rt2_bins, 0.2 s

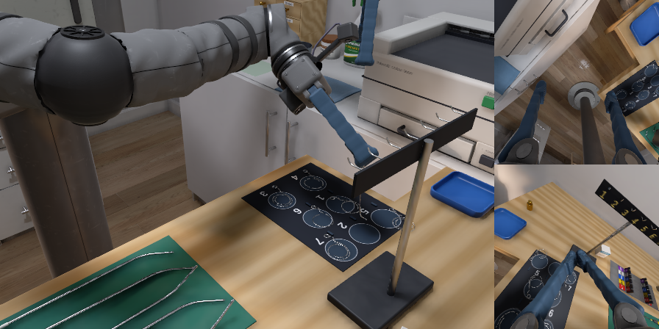R 593 158 143, 83 -20 -52, 18 -79 59, 0. L 445 465 190, 0 0 -100, 44 -90 0, 124. Camera 786 -373 477, -51 67 -54, 80 60 -1

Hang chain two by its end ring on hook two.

0 127 130 144 104 117 142 254 128 128 128 128 128 128 0
